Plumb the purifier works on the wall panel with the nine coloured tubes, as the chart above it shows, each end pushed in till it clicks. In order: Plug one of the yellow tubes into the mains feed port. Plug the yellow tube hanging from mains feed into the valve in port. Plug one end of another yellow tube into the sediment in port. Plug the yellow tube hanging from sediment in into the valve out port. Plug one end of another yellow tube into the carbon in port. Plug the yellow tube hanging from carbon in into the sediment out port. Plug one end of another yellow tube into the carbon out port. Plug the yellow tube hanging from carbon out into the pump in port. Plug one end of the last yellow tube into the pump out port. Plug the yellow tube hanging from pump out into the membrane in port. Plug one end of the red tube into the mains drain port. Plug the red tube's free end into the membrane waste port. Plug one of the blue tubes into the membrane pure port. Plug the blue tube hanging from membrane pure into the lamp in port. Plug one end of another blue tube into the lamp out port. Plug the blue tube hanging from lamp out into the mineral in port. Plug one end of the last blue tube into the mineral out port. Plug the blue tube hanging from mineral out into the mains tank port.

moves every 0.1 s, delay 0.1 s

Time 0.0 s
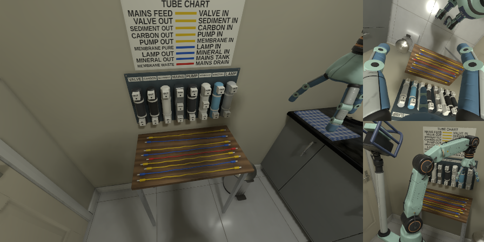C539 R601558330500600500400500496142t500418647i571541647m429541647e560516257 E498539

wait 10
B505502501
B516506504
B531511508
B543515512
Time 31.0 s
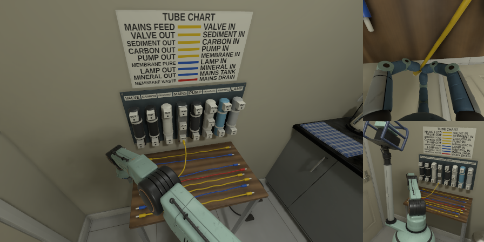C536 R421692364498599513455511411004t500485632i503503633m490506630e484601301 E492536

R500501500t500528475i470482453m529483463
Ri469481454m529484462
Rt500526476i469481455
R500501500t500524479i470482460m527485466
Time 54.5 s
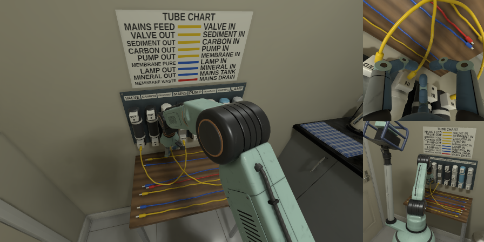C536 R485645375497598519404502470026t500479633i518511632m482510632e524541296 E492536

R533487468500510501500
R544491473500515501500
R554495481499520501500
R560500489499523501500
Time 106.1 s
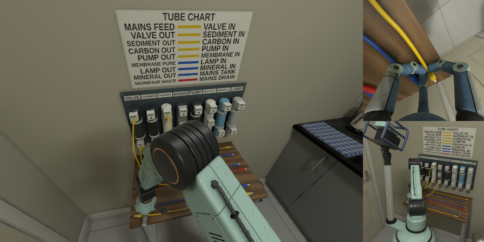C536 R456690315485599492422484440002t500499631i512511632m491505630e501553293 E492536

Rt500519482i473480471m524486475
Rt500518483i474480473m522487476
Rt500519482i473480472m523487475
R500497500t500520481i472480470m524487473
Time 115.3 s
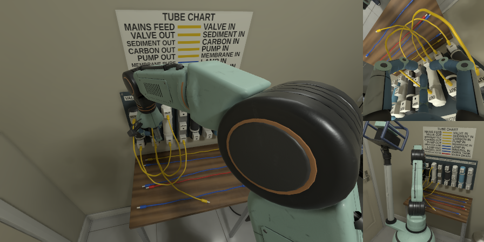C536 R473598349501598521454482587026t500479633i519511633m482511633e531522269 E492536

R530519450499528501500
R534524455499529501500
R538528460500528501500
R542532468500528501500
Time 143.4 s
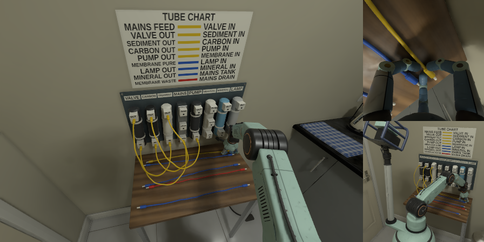C536 R581689413508596525583479552014t500486632i514507634m486507633e564581325 E492536

R500501500t500504500
Rt500504500
Rt500504500
Rt500504500
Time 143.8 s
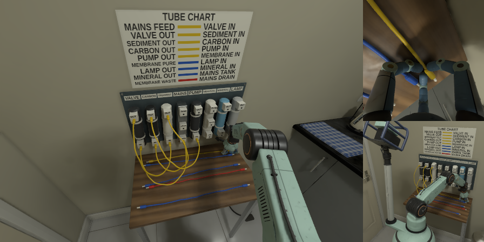C536 R581689413508596525583480552011t500491633i514508633m486508632e564581325 E492536

Rt500505500
Rt500505500
Rt500505500
Rt500505496i493495495m507496495
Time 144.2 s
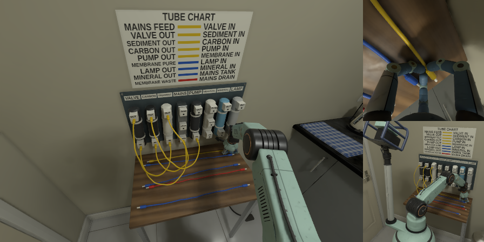C536 R581689413508596525583479552008t500496633i514509633m486508632e564581325 E492536

Rt500515486i478487481m522488482
Rt500523474i469481464m530483466
Rt500524473i469481461m528484466
Rt500522478i471481468m525485471
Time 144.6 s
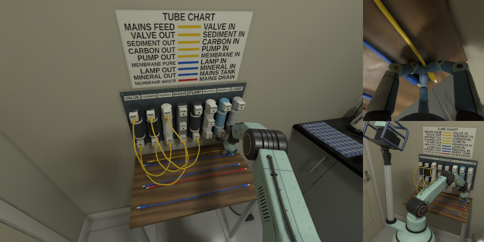C536 R581689413508596525583479552001t500499631i512509631m492505630e564581325 E492536

Rt500519482i474483474m522487476
Rt500516486i477484480m519488481
Rt500513489i481487485m515491486
Rt500513489m515491486
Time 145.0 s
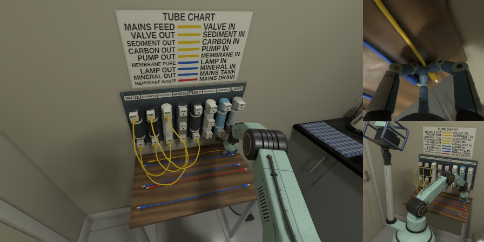C536 R581689413508596525583479552001t500499632i512509632m492505631e564581325 E492536

Ri480487484
Rt500514488m516491485
Rt500515487i479486482m517490484
hold
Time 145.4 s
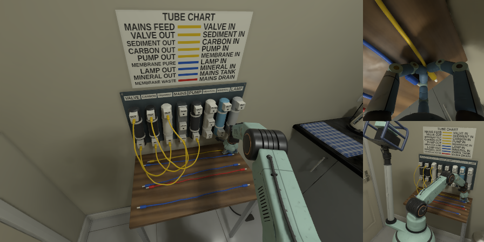C536 R581689413508596525583479552001t500499632i512509632m492505631e564581325 E492536

Ri478486481m517490483
Rt500516486m518490483
Rt500516485i477485479m519489481
R500498498t500517485i476485479
R500495496t500517484i476484478m520488480
R501491492t500518484i475484477m520488479
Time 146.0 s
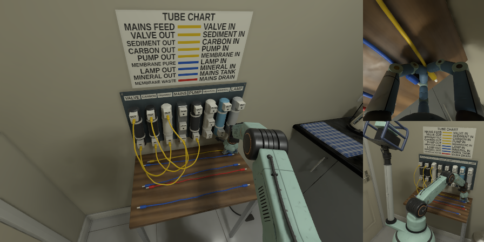C536 R581688412508596525583480552001t500499632i512509632m492505631e564579325 E492536

R502489488t500518483i475483476m521487478
R504488483t500519482i474483475m522487477
R506488477t500519481i473483473m522487475
R508489473499500500500t500520481i473482473m523486475
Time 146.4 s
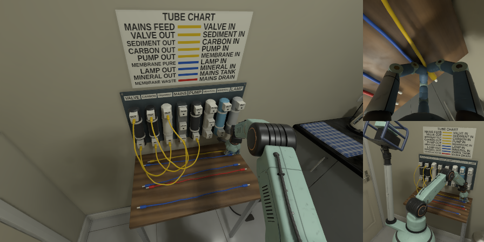C536 R583684405508596526583479552001t500499632i512509632m492505631e565570321 E492536

R509489471t500520480i472482472m523486474
R509485471499497500500i472482471m524486473
R509478472499494500500t500521479i471481470m524485472
R507468474498491499500t500523477i470481467m526485469
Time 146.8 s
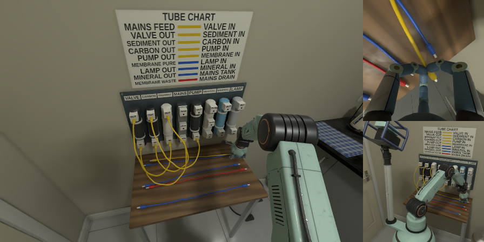C536 R587677393507596525580479556001t500499632i512509632m492505631e567557314 E492536

R507459477497487498500t500524475i469480464m527484466
R506452480495483497500t500526471i467479458m529483460
R505449484494482496500t500526470i467478457m529482459
R505446487494480495500
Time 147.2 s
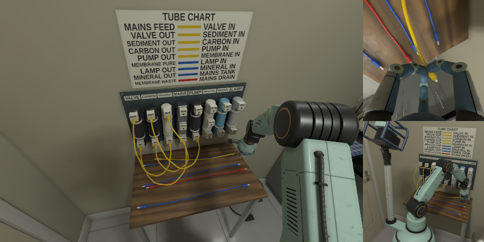C536 R589657384506597522564480574000t500500632i512510632m493506632e566543303 E492536

R505446489493479494500m529482459
R504445490494479494500
R503445492495479494500
R503445493495479494500
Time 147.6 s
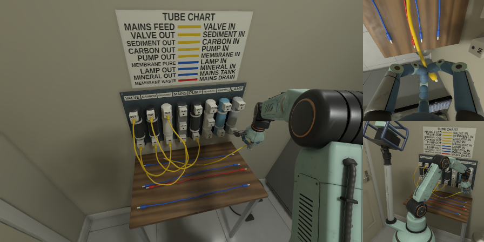C536 R591633379509598517536481591000t500500632i512510632m493506632e564534293 E492536

R503444494496478494500
R503445495498479496500i467478457
R503445496498479497500
R502447497499480498500
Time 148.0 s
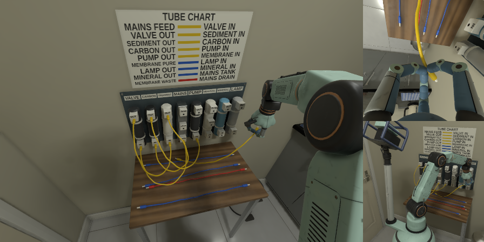C536 R592609377510598516504483599000t500500632i512510632m493506632e562528285 E492536

R501449499499481500500
R500453500499483500500
R499455500500484500500
R497457500500485500500
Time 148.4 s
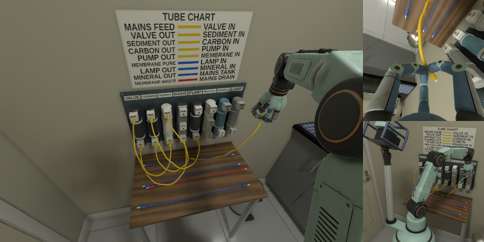C536 R592588376506598518477484596000t500500632i511510632m493506632e562526282 E492536

R496459500500486500500
R495461500500486500500
R493461500500486500500
R490462500499486500500
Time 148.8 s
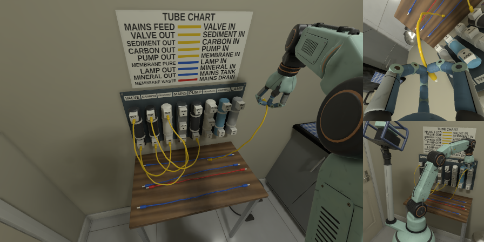C536 R590570376502598519457484589000t500500632i511510632m493506632e563527283 E492536

R485465500499486500500
R478475502500487501500
R471484502500488501500
R462498504500490500500
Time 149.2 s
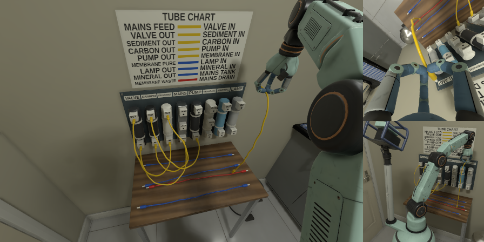C536 R581558377498598519440484579000t500500632i511510632m493506632e562529286 E492536

R456510505500493500500
R454520507500495500500t500524474i469479463m527483464
R454526508500497500500t500525472i468478460m528482461
R455531509500498501500t500526470i467478457m529482459
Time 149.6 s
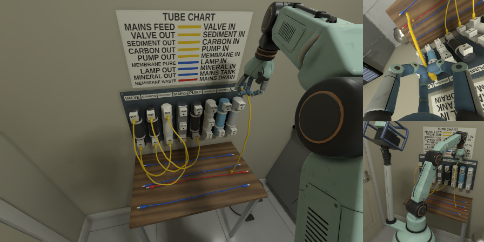C536 R561566379497598519434484574000t500500632i511510632m493505632e554527284 E492536

R457533509500498501500
R461533508
R463533508
R468531507
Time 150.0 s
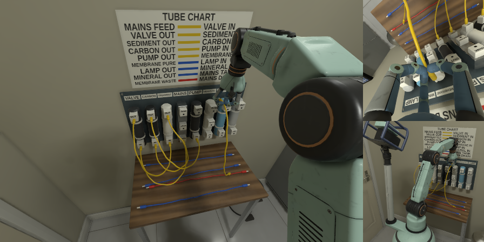C536 R543580383497598518433484572000t500500632i511510632m493506632e549527285 E492536

R473529506500499500500t500525472i467478460m529482461
R478525504t500523475i469479465m527483466
R481524503t500521479i471480470m525485471
R484522502t500518482i474482475m521486476
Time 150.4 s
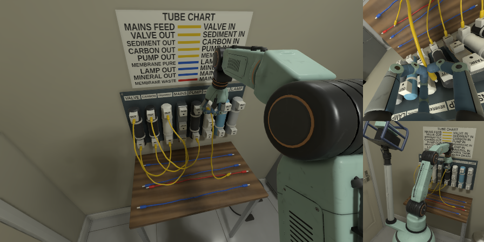C536 R533592385497598518432485572000t500500632i512510632m493505632e546529287 E492536

R486521502t500516486i478484481m518489482
R489518501t500514487i480485483m516490484
R491515500
R494511500t500515487
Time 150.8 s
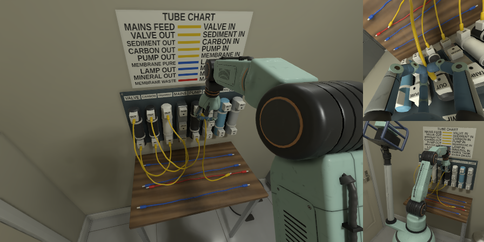C536 R528600385497598518432484572001t500499633i512509633m492505632e544530288 E492536

R496507500
R498504500
Ri479486482
hold
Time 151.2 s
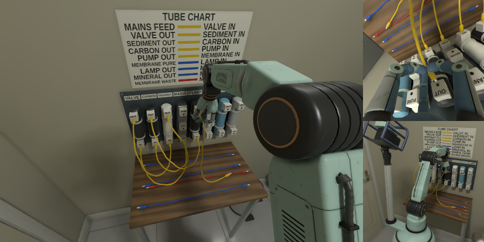C536 R526602385497598518432484572001t500499633i512509633m492505632e543530289 E492536

hold
hold
hold
hold
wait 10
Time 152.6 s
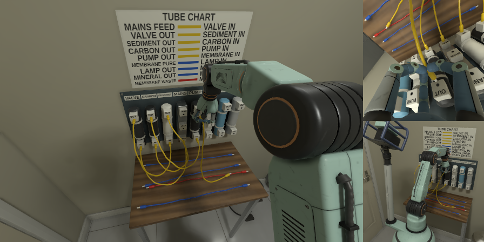C536 R526602385496598518432484572001t500499633i512509633m492505632e543530288 E492536

hold
R500499505
R500498510501500500500
R500498510
R500499508
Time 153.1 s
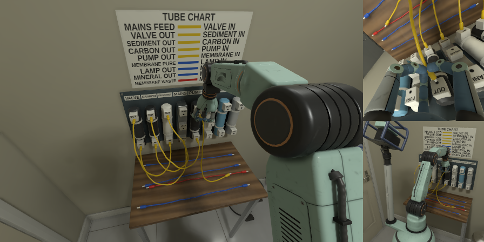C536 R526602388496598519432484572001t500499633i512509633m492505632e543532291 E492536

R499499506
R499498504
R499497503
R499498503
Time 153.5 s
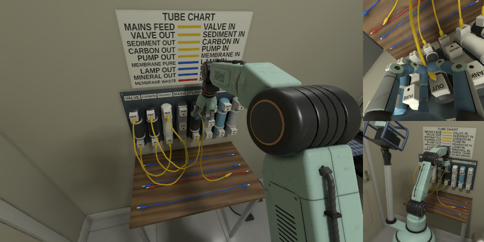C536 R526601390496598519432484572001t500499633i512509633m492505632e543533293 E492536

R499499504t500518483i476484477m520488479
R499500506t500520480i473482472m523486474
R499500508t500523476i470481467m525485469
R499500510t500522477i471481468m525485470
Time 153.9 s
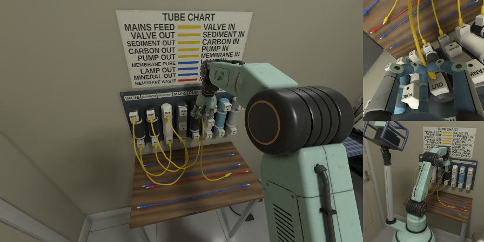C536 R526601392496598519432484572000t500499633i512509633m492505632e543534295 E492536

R498500511t500523476i470481467m526485469
R497500515i470481466
R497501518t500524475i470481465m526485467
R497502518
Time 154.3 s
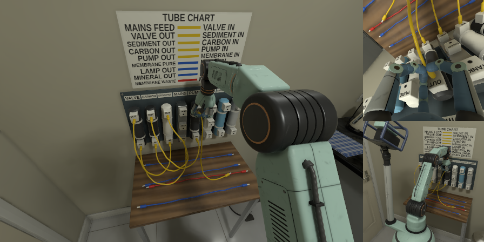C536 R525600395497598518432484571000t500497633i512507633m492503632e542537299 E492536

R498501518t500524477i471483468m525487470
R498501516t500523479i473485472m523489474
R500502508t500522482i475487476m521491478
R502502501t500520485i477489480m518493482
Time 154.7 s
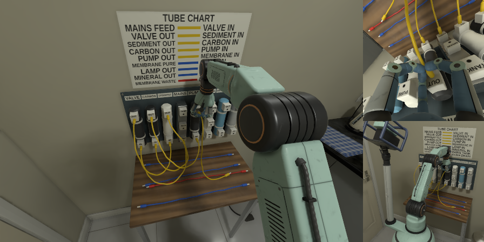C536 R525600396496598519432484571001t500496634i512505633m492502633e542537299 E492536

R502502497t500518487i480490483m515494485
R502502495t500516488i482490485m514494486
Ri481489484m515493486
R501501498t500515487i480488483m516491485
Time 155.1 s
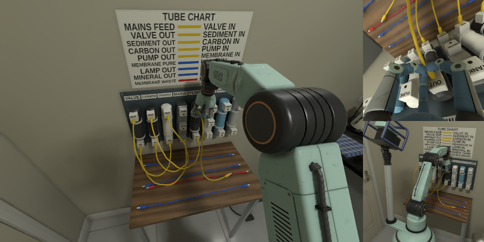C536 R525601393496598519432483572001t500499634i512508634m492505633e543535295 E492536

hold
Rt500515486i479487482m517490484
R500500500500500500500t500516486i478487481m517490483
Rt500516485i478486480m518490482
Ri477486480m518489482
Rt500517484i477486479m519489481
R500500500i476485478m519489480
Rt500518483m520488479
Ri475485477
Rt500519482i475484476m521488478
Ri474484475m521488477
R500500499t500515485i477486479m518489481
R501500499t500500493i489492489m507496491
Rt500485498i502500497m494503498
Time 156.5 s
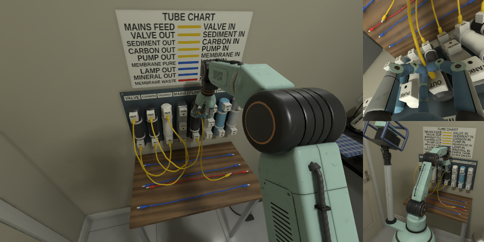C536 R525600393496598519432483572001t500499634i512508634m492505633e542535295 E492536

R501500498t500481500i506503499m490506500
Rt500480503i508504501
Rt500491501
Rt500498500i502501501m497502501
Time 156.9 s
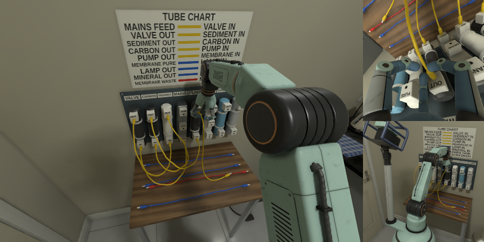C536 R526600393496598519432483572024t500478633i517510632m484509632e542535295 E492536

Rt500502499
hold
hold
R501500499
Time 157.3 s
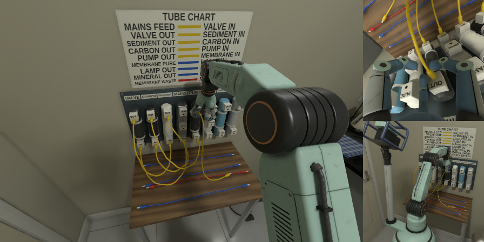C536 R526600393496598519432483572026t500479632i518510633m482510632e543535295 E492536

R501499498
R501495493
R502492488
R505491479500502500500
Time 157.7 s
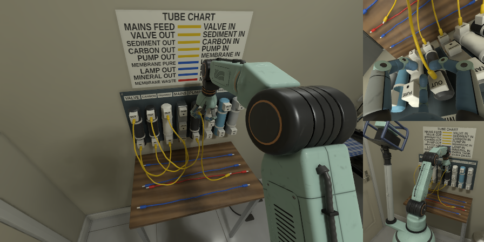C536 R526599390496598519432483572026t500479632i518510633m482510632e543532291 E492536

R509492470500505501500
R515498462499510501500
R522507458499515501500
R528519460500519501500
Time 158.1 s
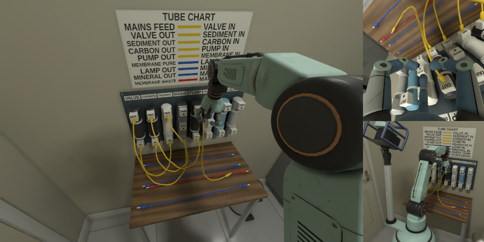C536 R533598374498598520444482581026t500479632i518510633m482511632e546523277 E492536

R533530466500523501500
R535540473499526501500
R534547482499526501500
R531552490499526501500
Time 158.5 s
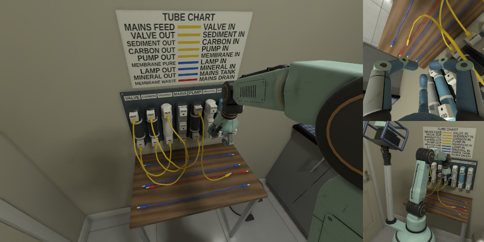C536 R548615363503598520477482596026t500479632i518510633m482511632e549520270 E492536

R528555495499526502500
R525557498500526501500
R523560501500527501500
R519560504500526501500
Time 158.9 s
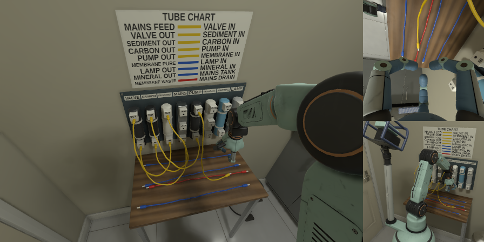C536 R559640361508598516517482597026t500479632i518510633m482511632e551525282 E492536

R517561505500526501500
R514557505501525501500
R511550504501521501500
R508538503501516501500
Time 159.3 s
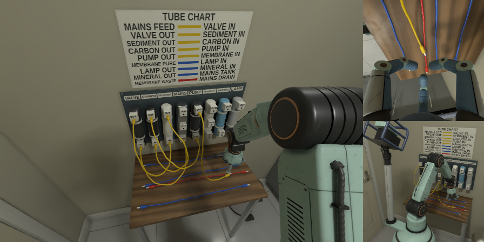C536 R565664363511599513550483585026t500479632i518510633m482511632e554537298 E492536

R506525502500511501500
R503513501500506500500
R501505500
hold
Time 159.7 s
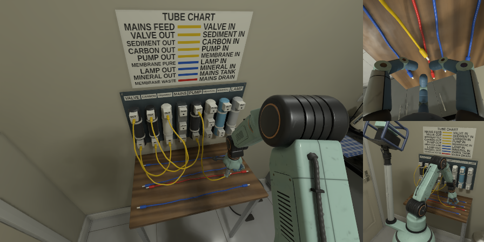C536 R567672363512599511559484579026t500479632i518510633m482511632e555541302 E492536

hold
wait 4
R500501500
R498507499
R496515499
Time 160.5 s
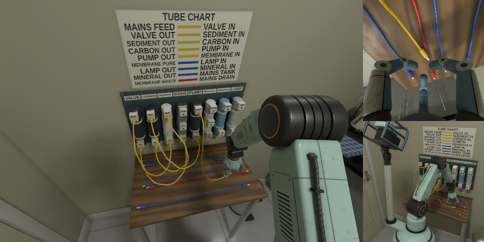C536 R567673363512599512559483579026t500479632i518510633m482511632e554542303 E492536

R494523498
R493527497500499501500
R494525498
R496521499
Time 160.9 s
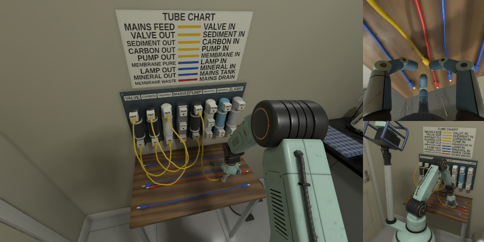C536 R564683362511599511559484579026t500479632i518510633m482511632e554548308 E492536

R498515500
R499509500
R500505500
hold
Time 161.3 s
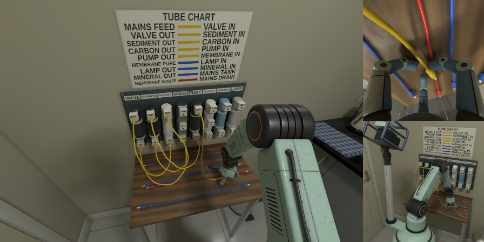C536 R564688362511599512559484579026t500479632i518510633m482511632e554551311 E492536

hold
hold
hold
hold
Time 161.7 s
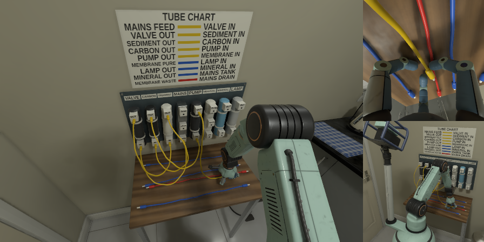C536 R564688362511599512559484579026t500479632i518510633m482511632e554551311 E492536

hold
R500499499
hold
hold
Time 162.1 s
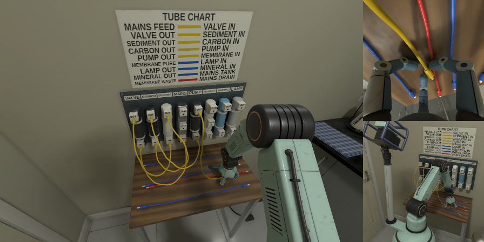C536 R564688362511599512559484579026t500479632i518510633m482511632e554551311 E492536

hold
R500500500500505500500
R500499500500509500500
R500499500500511500500
R501499500500510500500
